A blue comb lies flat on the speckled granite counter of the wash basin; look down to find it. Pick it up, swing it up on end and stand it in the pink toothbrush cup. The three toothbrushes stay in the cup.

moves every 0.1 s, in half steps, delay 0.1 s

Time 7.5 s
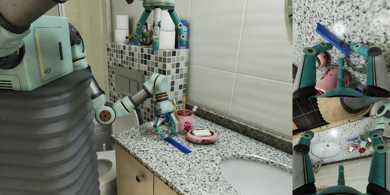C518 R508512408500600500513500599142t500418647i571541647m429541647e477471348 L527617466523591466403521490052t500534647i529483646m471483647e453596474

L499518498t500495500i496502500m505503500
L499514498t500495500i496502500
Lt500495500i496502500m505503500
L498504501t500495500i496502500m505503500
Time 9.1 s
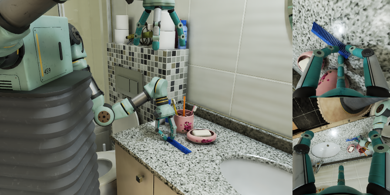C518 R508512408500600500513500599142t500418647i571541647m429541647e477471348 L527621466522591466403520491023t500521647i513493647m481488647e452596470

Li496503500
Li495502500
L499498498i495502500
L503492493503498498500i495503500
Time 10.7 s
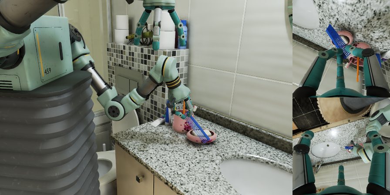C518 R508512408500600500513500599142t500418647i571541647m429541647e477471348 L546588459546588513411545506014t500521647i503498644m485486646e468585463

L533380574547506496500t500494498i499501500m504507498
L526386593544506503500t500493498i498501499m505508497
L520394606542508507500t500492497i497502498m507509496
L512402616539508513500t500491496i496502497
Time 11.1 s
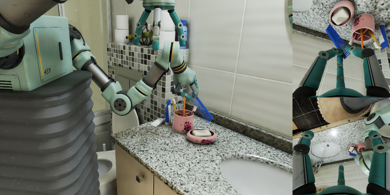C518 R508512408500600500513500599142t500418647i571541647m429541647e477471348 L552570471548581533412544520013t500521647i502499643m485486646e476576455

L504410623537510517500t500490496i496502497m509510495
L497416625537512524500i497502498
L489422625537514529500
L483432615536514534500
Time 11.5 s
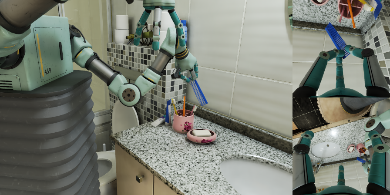C518 R508512408500600500513500599142t500418647i571541647m429541647e477471347 L553557490543578546410530532012t500521647i498501641m487485646e484566454

L478440604535514537500
L473452584534514538500
L471460566534514538500
L470470543531514537500
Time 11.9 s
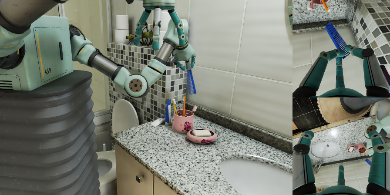C518 R508512408500600500513500599142t500418647i571541647m429541647e477471347 L550548506532576557410506542013t500521647i497502640m488485646e490558455

L471476525529514534500
L473484510525512532500t500493497i503498502m502509497e498498494
L476488499522510527500t500495498i506497504m499508499e496504493
L479492492518508522500
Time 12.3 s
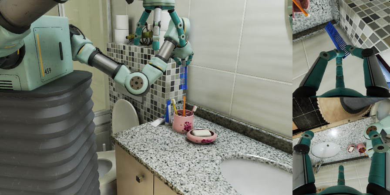C518 R508512408500600500513500599142t500418647i571541647m429541647e477471347 L546545510523572566414483548012t500521647i498501641m488485646e490556454

L485494491512506516500
L489494493509504511500
L492496495
hold
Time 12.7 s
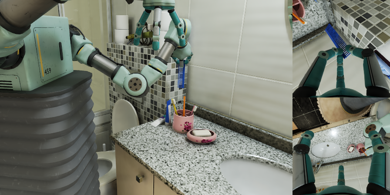C518 R508512408500600500513500599142t500418647i571541647m429541647e477471347 L544544509519569570418472549014t500521647i503499644m485487647e489557452

hold
hold
L510500496492496503500
L522502493484492508500
L532502491477488512500
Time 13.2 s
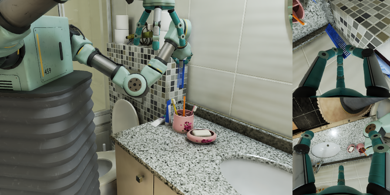C518 R508512408500600500513500599142t500418647i571541647m429541647e477471348 L543544509518569570418471549014t500521647i503499644m485487647e489556452

L535504492475488513500
L538504493474488514500
L538504493474488514500i499500499m504507497
L537504491474488514500m503506498
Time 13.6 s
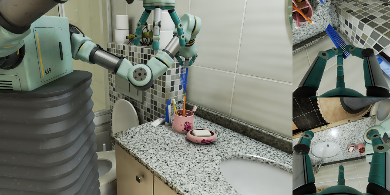C518 R508512408500600500513500599142t500418647i571541647m429541647e477471348 L549546507509578562417472547014t500521647i503499644m485487647e494546452

L534508490475488513500
L520524487480490510500i501500501
L506546487
L494566483
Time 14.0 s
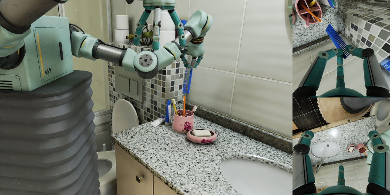C518 R508512408500600500513500599142t500418647i571541647m429541647e477471347 L554548506499585552416471545013t500521647i502499643m485487647e499536456

L488572484
L490554488
hold
L493510497
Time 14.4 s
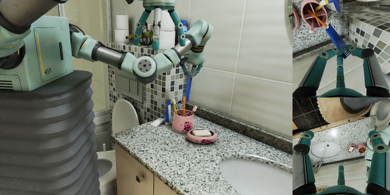C518 R508512408500600500513500599142t500418647i571541647m429541647e477471347 L554558504497587550415472545014t500521647i503499644m485487647e497542456

hold
hold
hold
L497496499
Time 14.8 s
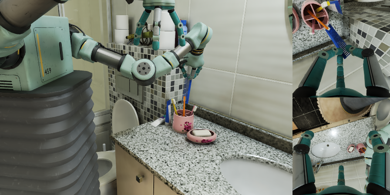C518 R508512408500600500513500599142t500418647i571541647m429541647e477471347 L553560503497587550415472545014t500521647i503499644m485487647e497544456

hold
L496508498
L494528494497500499500
L490546492
L489554490
L489556490498500501500
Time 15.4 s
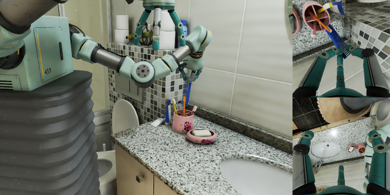C518 R508512408500600500513500599142t500418647i571541647m429541647e477471347 L553564503497587549415472545014t500521647i503499644m485487647e496546456

L489554490
L493554493498502501500
L494554494497502502500
L495552496497504502500e490526514
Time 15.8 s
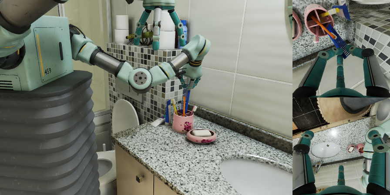C518 R508512408500600500513500599142t500418647i571541647m429541647e477471347 L552573501497588548416472546014t500521647i503499644m485487647e493553457

L496552498495504503500e492520510
L496548493498504501500
L495546489502504499500
L495540484506504498500
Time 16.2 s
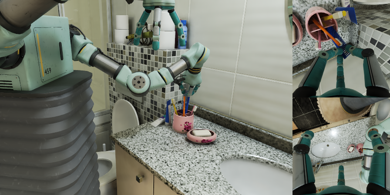C518 R508512408500600500513500599142t500418647i571541647m429541647e477471347 L552582501497588547417471548014t500521647i503499644m485487647e491557458

L493534485508504497500
L494530487508504497500
L494524490508504497500
L495518492
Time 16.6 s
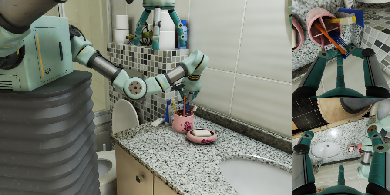C518 R508512408500600500513500599142t500418647i571541647m429541647e477471347 L552587498499586550418471549014t500521647i503499644m485487647e488562458

hold
L498504497
L497500499
hold
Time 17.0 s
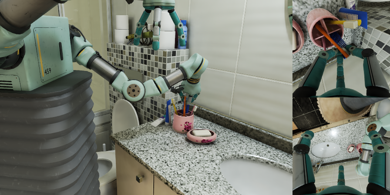C518 R508512408500600500513500599142t500418647i571541647m429541647e477471348 L552589497500586552418470549014t500521647i503499644m485487647e486564458

hold
hold
Lt500498498i505496501m500504498
Lt500504499i515491502m494501499
Lt500507499i521487502m490498500
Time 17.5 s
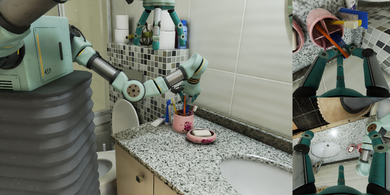C518 R508512408500600500513500599142t500418647i571541647m429541647e477471348 L552589497500586552418470549014t500522647i504498644m485487646e486565458

Lt500507500i518489502m490498501
hold
Li505497500
hold
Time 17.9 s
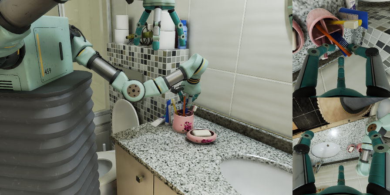C518 R508512408500600500513500599142t500418647i571541647m429541647e477471348 L552590498500586552418470549040t500529646i523486647m475486647e486565458

hold
L496488498
L496476493
L494458490
L492444484
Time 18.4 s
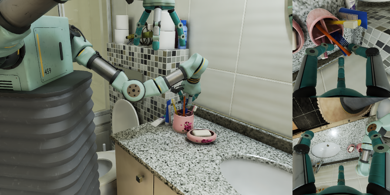C518 R508512408500600500513500599142t500418647i571541647m429541647e477471348 L552589497500586552418470549043t500529647i525485646m474485647e487564458

L491424478
L489416471
L491428475e514460474
Le511480498
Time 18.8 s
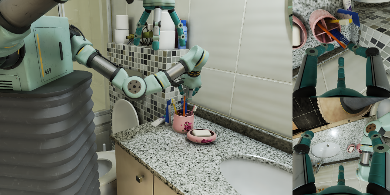C518 R508512408500600500513500599142t500418647i571541647m429541647e477471348 L551579495500586552418470549043t500529647i525485646m474485647e488559452

L495476492t500503500i503499500m498499500e509496518
L494468487t500511500i510495500m491494500e507486500
L490444473t500511500i510494500m490494500e506464472
L488426458e506446449
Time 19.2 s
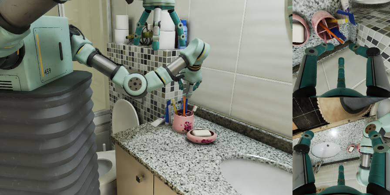C518 R508512408500600500513500599142t500418647i571541647m429541647e477471347 L550573492500585552418470549049t500533647i528484646m472484647e489557451

L484420449
L484432449
L484446456
L489466471
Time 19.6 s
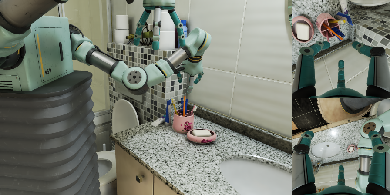C518 R508512408500600500513500599142t500418647i571541647m429541647e477471348 L549563485500586552418470549066t500541647i535479646m464479647e489549442

L493480485
hold
hold
hold
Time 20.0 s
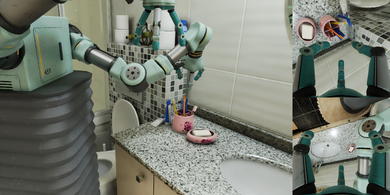C518 R508512408500600500513500599142t500418647i571541647m429541647e477471348 L548559482500586552418470549066t500541647i535479646m464479647e489545438

hold
hold
hold
hold
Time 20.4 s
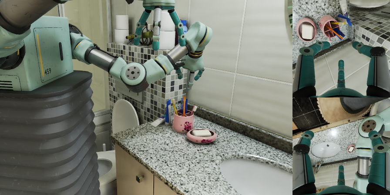C518 R508512408500600500513500599142t500418647i571541647m429541647e477471348 L548559482500586552418470549066t500541647i535479646m464479647e489545438

hold
hold
hold
hold
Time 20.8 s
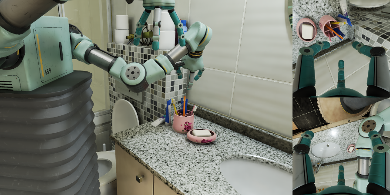C518 R508512408500600500513500599142t500418647i571541647m429541647e477471348 L548559482500586552418470549066t500541647i535479646m464479647e489545438

done
